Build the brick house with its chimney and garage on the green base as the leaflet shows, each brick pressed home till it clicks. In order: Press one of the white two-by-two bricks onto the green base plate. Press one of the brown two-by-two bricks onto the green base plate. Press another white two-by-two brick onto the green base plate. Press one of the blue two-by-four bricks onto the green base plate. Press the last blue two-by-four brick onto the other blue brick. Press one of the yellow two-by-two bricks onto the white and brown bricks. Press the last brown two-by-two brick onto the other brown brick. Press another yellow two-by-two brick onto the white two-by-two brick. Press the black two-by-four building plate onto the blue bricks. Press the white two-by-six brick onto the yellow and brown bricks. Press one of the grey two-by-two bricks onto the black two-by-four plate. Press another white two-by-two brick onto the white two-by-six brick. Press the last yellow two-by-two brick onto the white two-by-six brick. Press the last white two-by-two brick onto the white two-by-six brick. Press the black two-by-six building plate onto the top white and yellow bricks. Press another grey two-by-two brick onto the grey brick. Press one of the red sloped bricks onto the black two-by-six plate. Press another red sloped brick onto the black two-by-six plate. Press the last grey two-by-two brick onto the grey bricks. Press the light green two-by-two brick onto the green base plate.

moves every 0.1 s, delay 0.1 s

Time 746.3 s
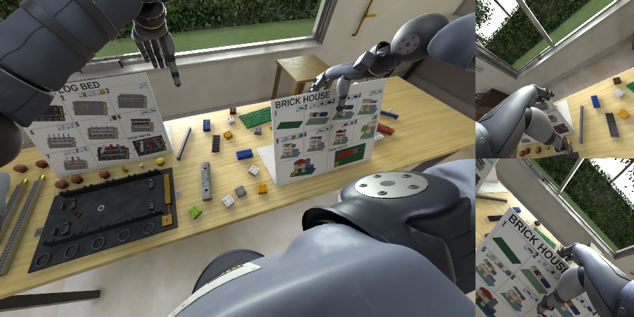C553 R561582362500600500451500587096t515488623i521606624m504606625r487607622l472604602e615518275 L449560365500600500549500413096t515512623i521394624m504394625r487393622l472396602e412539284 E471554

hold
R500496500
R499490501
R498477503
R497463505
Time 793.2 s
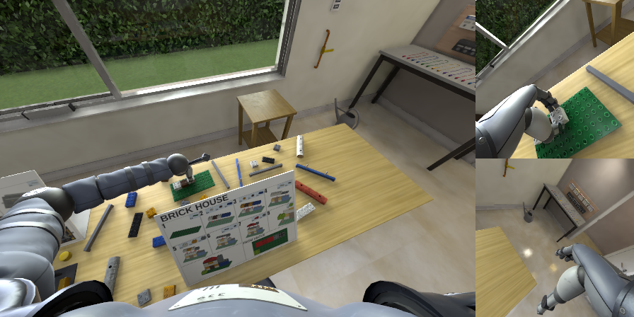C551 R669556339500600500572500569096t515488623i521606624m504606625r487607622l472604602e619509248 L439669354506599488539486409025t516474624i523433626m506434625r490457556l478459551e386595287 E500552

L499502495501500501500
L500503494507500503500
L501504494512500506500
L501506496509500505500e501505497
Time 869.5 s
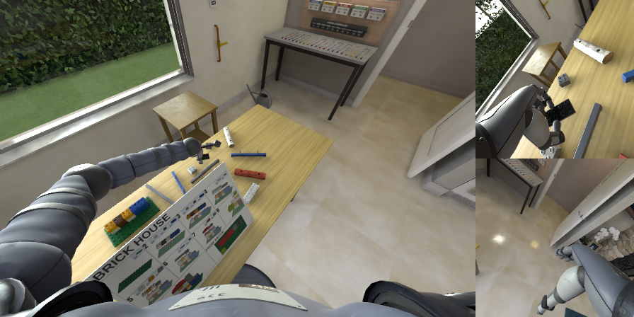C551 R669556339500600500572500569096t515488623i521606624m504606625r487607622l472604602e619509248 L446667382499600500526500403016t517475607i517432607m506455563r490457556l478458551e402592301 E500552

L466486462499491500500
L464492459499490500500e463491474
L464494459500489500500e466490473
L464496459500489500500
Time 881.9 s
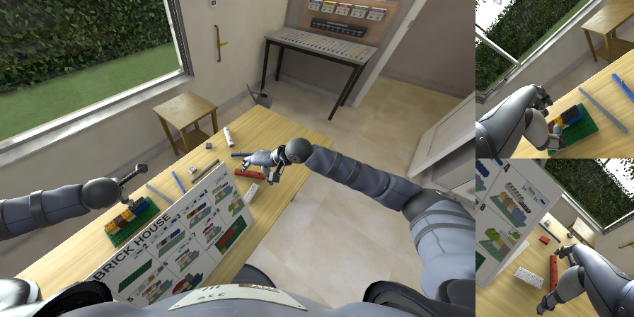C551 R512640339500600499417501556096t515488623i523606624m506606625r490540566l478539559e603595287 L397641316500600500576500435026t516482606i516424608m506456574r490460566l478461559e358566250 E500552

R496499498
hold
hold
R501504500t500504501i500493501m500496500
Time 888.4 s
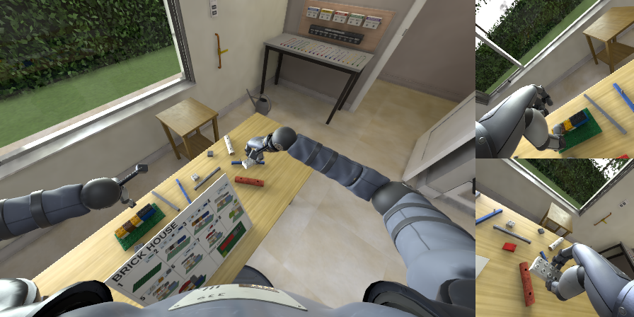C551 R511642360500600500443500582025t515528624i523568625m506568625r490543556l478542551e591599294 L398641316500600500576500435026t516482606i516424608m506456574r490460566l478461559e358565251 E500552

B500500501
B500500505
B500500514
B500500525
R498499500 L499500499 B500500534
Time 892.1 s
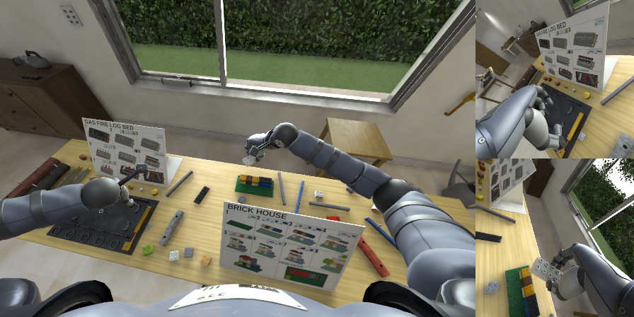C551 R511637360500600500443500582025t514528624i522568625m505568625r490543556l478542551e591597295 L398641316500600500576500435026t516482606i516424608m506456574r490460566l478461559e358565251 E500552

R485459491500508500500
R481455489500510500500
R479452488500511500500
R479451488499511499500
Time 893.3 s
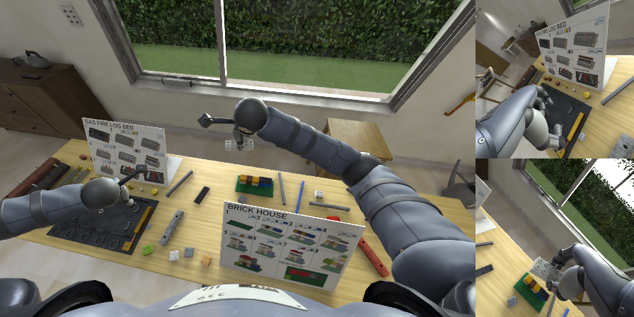C551 R497613350499600500501500600025t514528624i522568625m505568625r490543556l478542551e571594307 L398641316500600500576500435026t516482606i516424608m506456574r490460566l478461559e358565251 E500552

R512553506500514499500e503520486
R512552508500510500500e505517487
R511551512500506500500e505516487
R512551515500503500500e504515488
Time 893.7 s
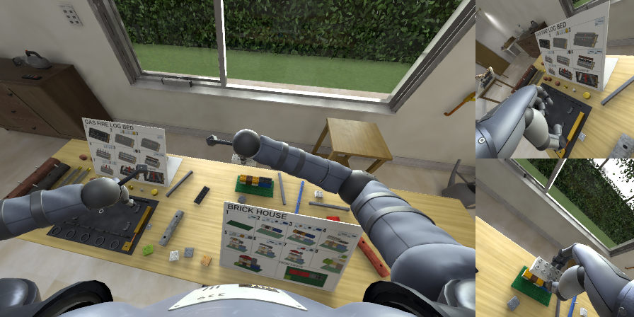C551 R502636353500600500519500598025t514528624i522568625m505568625r490543556l478542551e573602301 L398641316500600500576500435026t516482606i516424608m506456574r490460566l478461559e358565251 E500552

R512550516e504512489
R511548515e502511490
R509544514501499500500e499509492
R506539510501498500500
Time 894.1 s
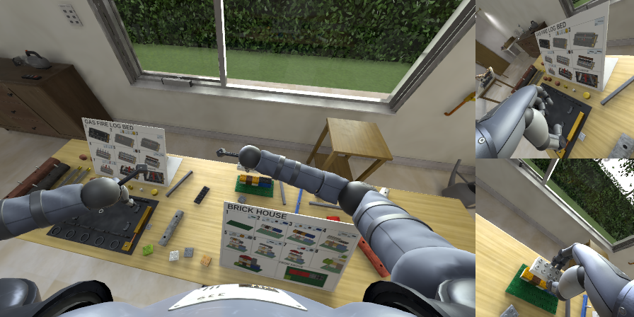C551 R506655359500600499521500598025t514528624i522568625m505568625r490543556l478542551e573606297 L398641316500600500576500435026t516482606i516424608m506456574r490460566l478461559e358565251 E500552

R504532507
R502525503
R500518501
R499511500
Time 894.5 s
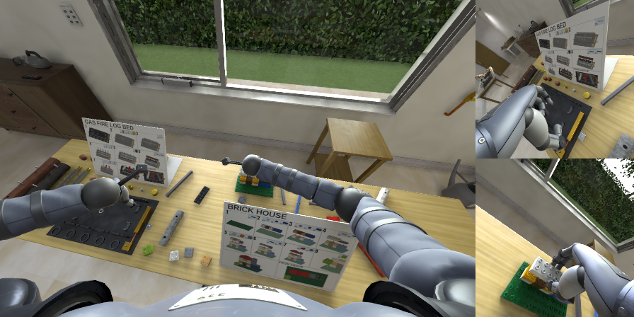C551 R509670363500600500519500598025t514528624i522568625m505568625r490543556l478542551e572610295 L398641316500600500576500435026t516482606i516424608m506456574r490460566l478461559e358565251 E500552

R500506500
R500503500
R500502500
hold
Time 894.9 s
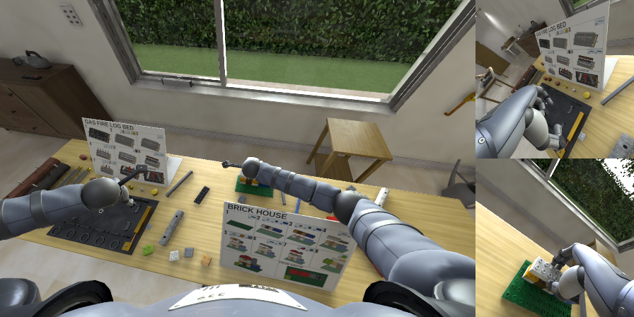C551 R508674363500600500519500598025t514528624i522568625m505568625r490543556l478542551e571611294 L398641316500600500576500435026t516482606i516424608m506456574r490460566l478461559e358565251 E500552

hold
R500500500
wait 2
R501502501496499500500
R502505502493498501500
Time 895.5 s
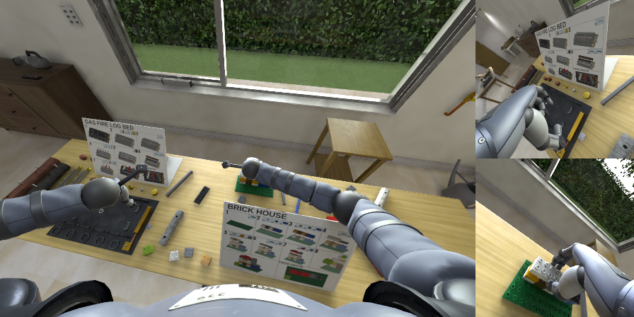C551 R508675363500600500519500598025t514528624i522568625m505568625r490543556l478542551e570611294 L398641316500600500576500435026t516482606i516424608m506456574r490460566l478461559e358565251 E500552

R502506503492499502500
R501506503492500502500
R501504501495500501500
hold
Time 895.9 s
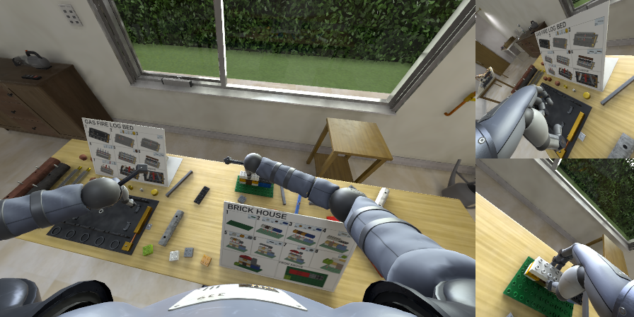C551 R509677363498599488518512598025t514528624i522568625m505568625r490543556l478542551e569610296 L398641316500600500576500435026t516482606i516424608m506456574r490460566l478461559e358565251 E500552

R502501498
R502502496501500500500
R501502494508500498500
R500503494514500497500e507506492
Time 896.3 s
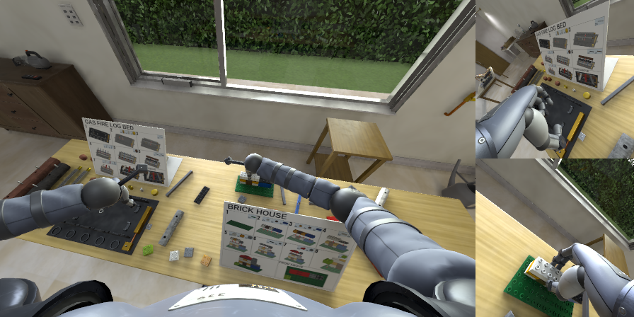C551 R510678363498599490518510598025t514528624i522568625m505568625r490543556l478542551e569610295 L398641316500600500576500435026t516482606i516424608m506456574r490460566l478461559e358565251 E500552

R499506496510500498500
R500508498
R500508499
R500508499
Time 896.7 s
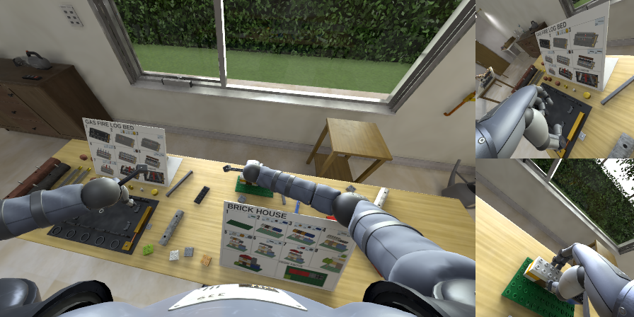C551 R509678363501600502518498598025t514528624i522568625m505568625r490543556l478542551e571612294 L398641316500600500576501435026t516482606i516424608m506456574r490460566l478461559e358566252 E500552

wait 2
R500504499t503533486i499482494m500483493
R500501499t501512497i500494499m500494498
R500500500t500499500i500501500m500501500
R500498499t500498500i499502500m500502500
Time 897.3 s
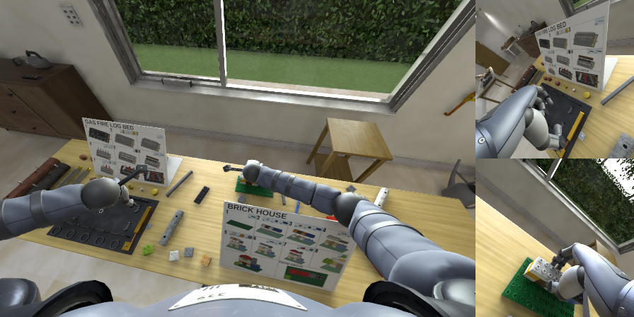C551 R509678362501600501518498598026t514527624i523568625m505568625r490543556l478542551e571612293 L398641316500600500576500435026t516482606i516424608m506456574r490460566l478461559e358565251 E500552

R500494499t500498500i499503500m500503500
R500489498t500497500i500504500m500503500
R499487493t501487500i501512500m501512500r500498503l501499504
R498489486499501501500t501487500i501510500m501510500r500498506l500499503
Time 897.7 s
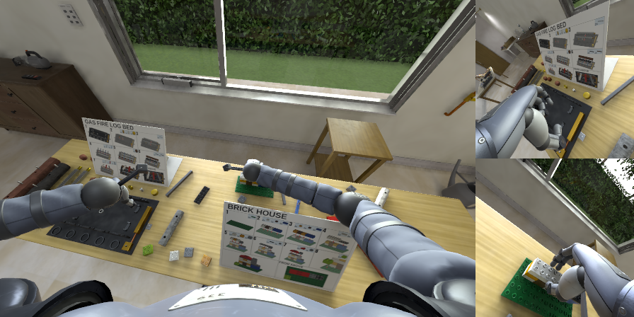C551 R509675361501600501518499598034t514523624i522572625m505572625r490543556l478542551e573611293 L398641316500600500576500435026t516482606i516424608m506456574r490460566l478461559e358565251 E500552

R498495483498501501500t501491500m501507500r500499504l501498506
R498500483i501502500m501502500r500500502l500499503
R498505489r500500502l500500503
R499507496l500500502
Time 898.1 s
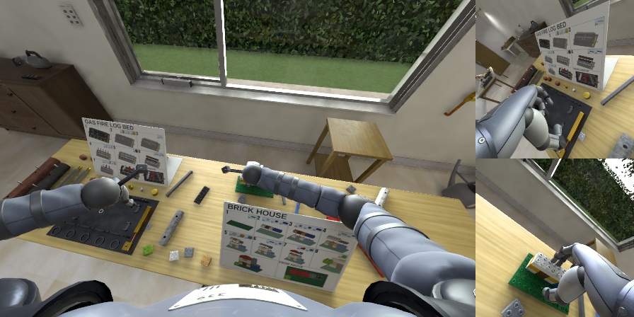C551 R508673355500600500519500598054t515512624i523581625m506581625r490541561l478540556e574612291 L398641316500600500576500435026t516482606i516424608m506456574r490460566l478461559e358565251 E500552

R500509499r500500502
R500512498r500500502
R500515497r500500502l501500501e498502500
R500518496r500500502
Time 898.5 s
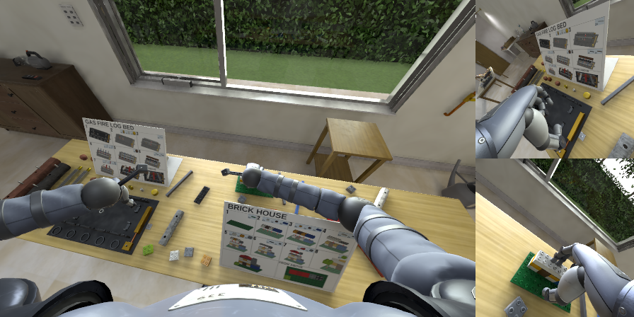C551 R508674355500600502519498598054t515512624i523580625m506581625r490541563l478540558e574613291 L398641316500600500576500435026t516482606i516424608m506456574r490460566l478461559e358566251 E500552

R500520496i501499501l500500501
R500523495r500499501
R500523494i502499501r500499501
hold
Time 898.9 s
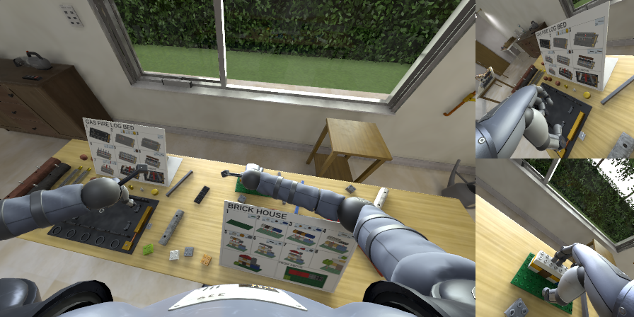C551 R508675356499600505519495598055t515512624i522582624m506581625r490541565l478539559e574614292 L398641316500600501576501435026t516482606i516424608m506456574r490460566l478461559e358566252 E500552

Ri503498502
hold
Ri503497502
R501522495
R500522494
R500524493i503497502
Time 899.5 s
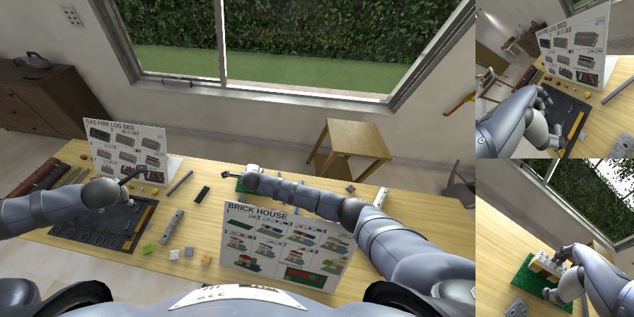C551 R508675356500600506520494598055t515512624i523583625m506581625r490540566l478540559e575614291 L398641316500600501576501435026t516482606i516424608m506456574r490460566l478461559e358566252 E500552

R500525491492498499500
R499525491i504496502
R499525492
R499525493491498500500i504493501
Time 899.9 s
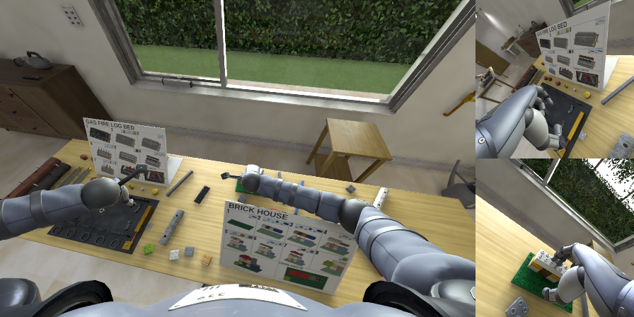C551 R508675355500600507519493598057t515512624i523585626m506582625r490540566l478540559e575614291 L398641316500600501576501435026t516482606i516424608m506456574r490460566l478461559e358566253 E500552

R499525493i504492500
Ri504491500m500499500
Ri504490500
Rm500498500
Ri503489500
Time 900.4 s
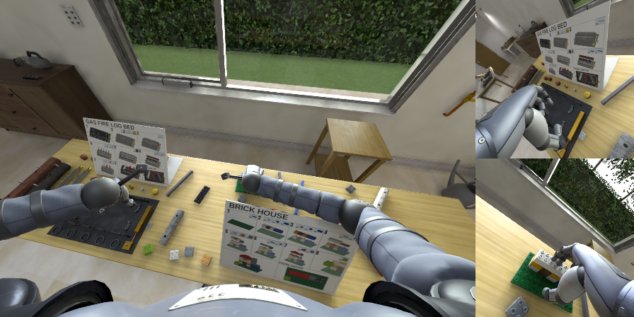C551 R508675355500600508520493598056t515512624i524585625m507582625r490540566l478540559e575614291 L398641316500600501576501435026t516482606i516424608m506456574r490460566l478461559e358566252 E500552

Ri503488500
Rm500499501
Ri502487500
Rm499499501
Ri500487500
Ri500487501
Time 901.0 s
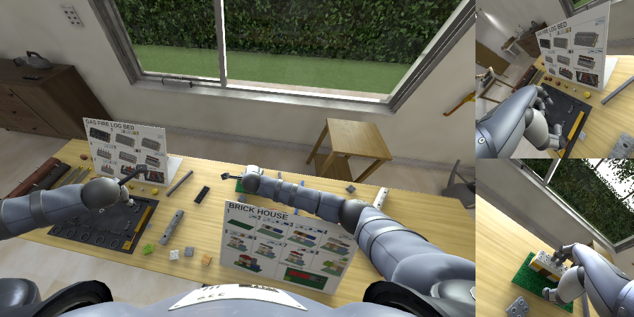C551 R508675355500600507519493598055t515512624i526583625m506581626r490540566l478540559e575614291 L398641316500600501576501435026t516482606i516424608m506456574r490460566l478461559e358566252 E500552

hold
Ri499487501
R500524493i499487500m501501499
R500524494
hold
R500524492i499487499
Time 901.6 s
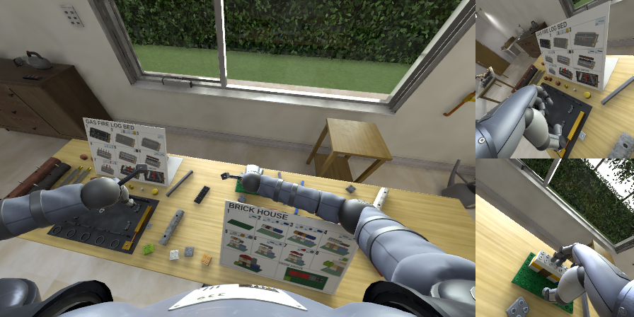C551 R508675355499600507519493598055t515512624i525582626m506581625r490540566l478540559e575614291 L398641316500600501576501435026t516482606i516424608m506456574r490460566l478461559e358566252 E500552

hold
hold
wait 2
Lt501502504i500497505m500500504
Lt502508512i501487514m499497522
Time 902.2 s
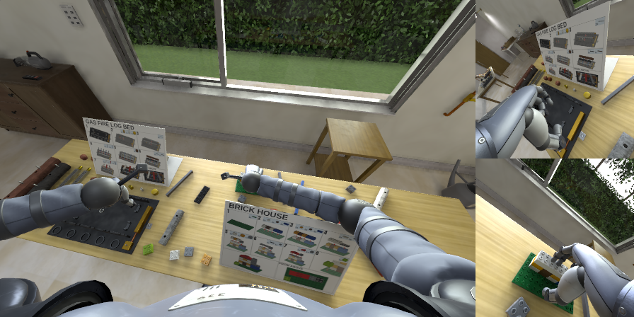C551 R508675355499600507518493598055t515512624i524582625m507581625r490540566l478540559e575614291 L398641316500600501576501435026t516482606i516424608m506456574r490460566l478461559e358565252 E500552

Lt500519517i503477517m498475543
Ri499486499 Lt498526512i505476510m499451543
Lt499521505i506485502m501443527
Lt500512500i505494499m502464508
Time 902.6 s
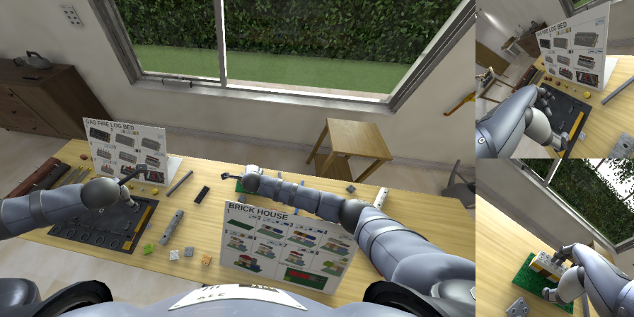C551 R508675355499600507518493598055t515512624i524582625m507581625r490540566l478540559e575614291 L398641316500600501576501435067t516500623i519400625m504434617r490460566l478461559e358565252 E500552

Lt499505499m501481501
hold
Lt499501500
hold
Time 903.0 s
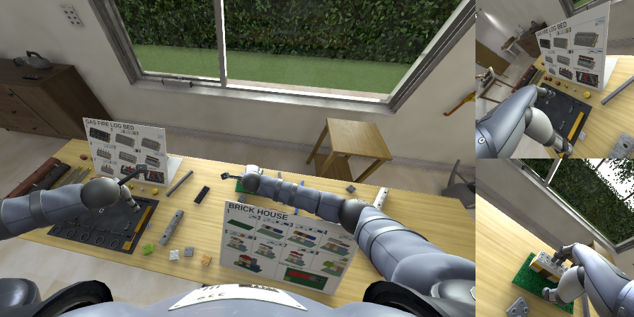C551 R508675355499600507518493598055t515512624i524582625m507581625r490540566l478540559e575614291 L398641316500600501576501435096t515512623i523394624m506395625r490460566l478461559e358565252 E500552

Ri499485500
R501517494 L501501503500501500500t500487502i500511501m500507500
R502503498 L503502504500502500500t500483501i500515501m500512500
R502495501 L506502504499505500500t500485501i500514501m500512500
R501494503i499494499 L510502504499508500500t500490500i500511500m500512500
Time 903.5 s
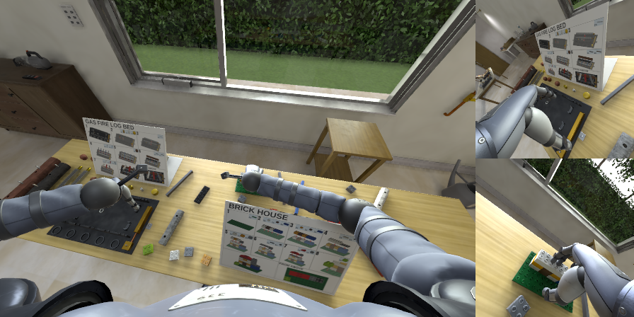C551 R508674354500600504518496598051t515512624i524575626m507582625r490540566l478540559e575614290 L398641316500600501575501434084t515502625i523405626m506400625r490460566l478461559e358565251 E500552

R500495501500500500500i500504500m500500501 L514502503500511500500t500494500i500510500m500512500
R499496498505500501500i501511500 L516503502501513500500t500494500i500503500m500511500
R500492499506500501500i501511500e505498499 L518504502500515500500t500496500i500504500m500505500
R504483502i500508500e508493503 L520505504500517500500t500498500i500502500
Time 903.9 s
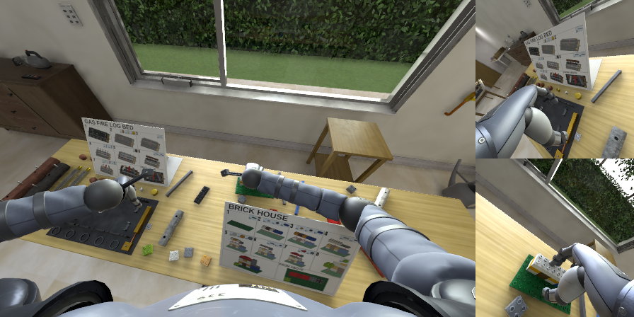C551 R508672353499600504518496598050t515512624i523573625m507581625r490540566l478540559e575613290 L403642317500600500564500423060t515491625i523417626m506416625r490460566l478461559e358567252 E500552

R510473506i500504500e512489506 L522505505500518500500t501484498i500510499m500507498r500500498l501500499
R517467509499501500500e516485506 L523505505500519500500t500497500i500502500m500503500r499500500l501500500
R524462512e520481507 L522504505500519499500t500501500i500499500m501500500r500500501
R528460514498500500500 L521504504500518499500r500500501l500500501
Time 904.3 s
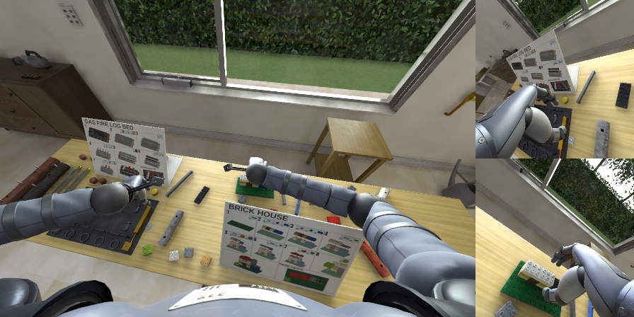C551 R512661356499600506519494598054t515512624i524581625m507581626r490540566l478540559e581609292 L413644319499600500540500408044t516481624i523423625m506422624r490460565l479461559e359569254 E500552

R532461515 L522504504500518500500m500498500
R536464518498500499500 L522505505500518500500
R539469520498500499500 L521505505500518500500
R540476521498500500500 L521504505500518499500
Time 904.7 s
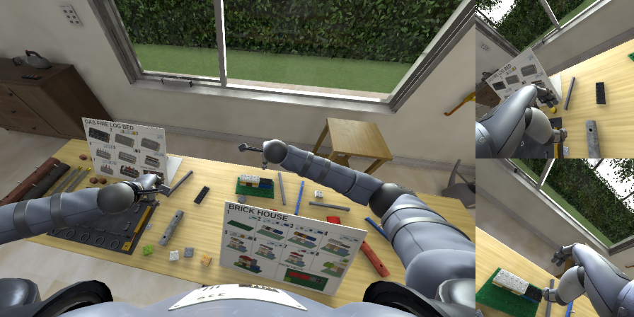C551 R526644363500600504519496598054t515512624i524581625m507581626r490540566l478540559e591600294 L422645321500600500513500401053t515487624i523419625m506419625r490460566l479461559e360571257 E500552

R538483519498501500500e519482498 L521504504500518499500
R533487516498501500500 L522504504500518500500
R526491513 L522504505500518500500
R519494510 L522504505500518499500
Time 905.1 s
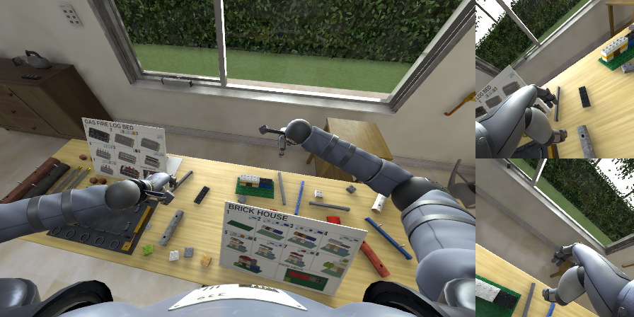C551 R543635371500600501519499598054t515512624i524581625m507581626r490540566l478540559e600591293 L433647323500600500482500402053t515487624i523419625m506419625r490460566l479461559e362574262 E500552

R511497506 L521505505500518499500
R505499502 L521504504500518500500e506502515
R501500500 L521504504500518500500e507501517
L522504505500518500500e508503517
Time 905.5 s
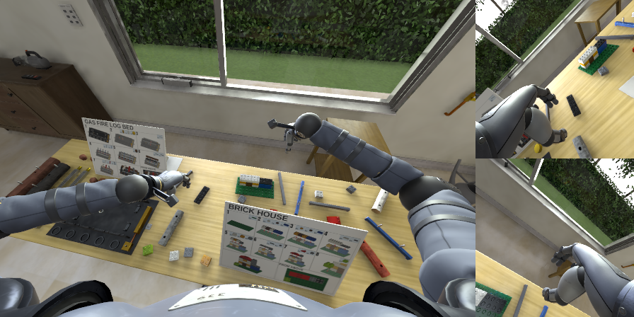C551 R548634374500600501519499598054t515512624i524581625m507581626r490540566l478540559e601590292 L441649325500600499459499409053t515487624i523419625m506419625r490460566l479461559e364575266 E500552

L521506505500518500500e509502518
R500500500499500500500 L521506505501518499500
L517505504500515499500
L509503501500508500500
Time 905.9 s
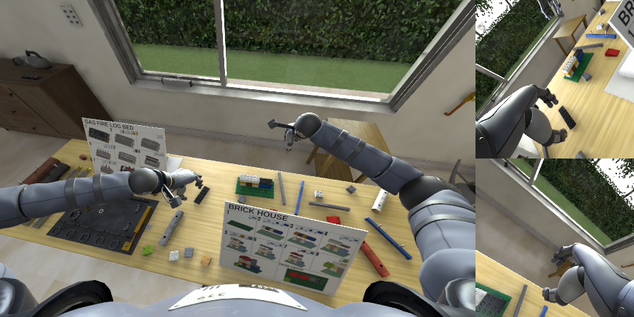C551 R547634373500600500519500598054t515512624i524581625m507581626r490540566l478540559e601590292 L451651327500600500435500424053t515487624i523419625m506419625r490460566l479461559e368576274 E500552

hold
hold
hold
hold
